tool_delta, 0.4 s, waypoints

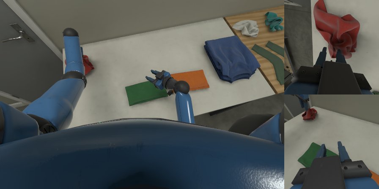R 51 662 381, -61 50 61, 63 -15 76, 41. L -453 735 525, -29 95 -11, 93 31 22, 34. Base. Head 0 69. Camera 1653, 0 93 36, 100 0 0

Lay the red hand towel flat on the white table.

R500500500 L499499504500500500497 B500500500
